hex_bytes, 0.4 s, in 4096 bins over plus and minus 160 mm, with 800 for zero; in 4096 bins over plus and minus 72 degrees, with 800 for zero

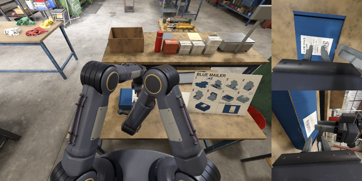R 30 612 414, 27 33 91, 0 -94 34, 30. L 17 625 490, 0 100 4, -1 4 -100, 27. Base. Head 0 50. Camera 736, 0 77 64, 100 0 0

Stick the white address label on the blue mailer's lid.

7968367F88078007FEB9A8018A09207FD7FF800C1F800800800800800
